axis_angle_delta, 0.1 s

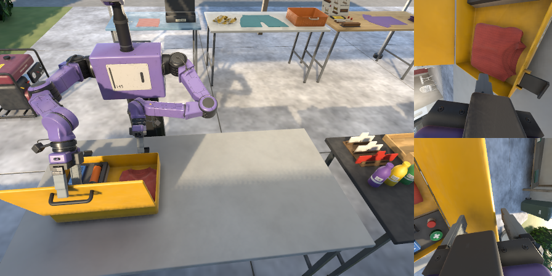R 751 -118 368, 57 -1 -82, 82 -2 57, 80. L 426 41 173, 67 -1 -74, -74 1 -67, 0. Base. Camera 1203 246 999, -71 11 -70, 12 99 3

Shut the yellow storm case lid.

right position: 0.0 0.1 0.1; gripper: 7.2
left position: 0.0 0.0 0.0; gripper: 0.0
base: 0.0 0.0 0.0
